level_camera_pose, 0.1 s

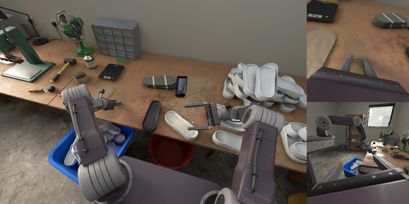R 182 594 387, -99 12 -1, -5 -29 96, 110. L -268 777 634, 33 70 63, 88 0 -47, 36. Camera 795, 0 77 63, 100 0 0
R545648347401512499495471596110 L433694408533570563588500453036

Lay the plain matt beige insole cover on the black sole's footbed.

L433696408533571562588500453031
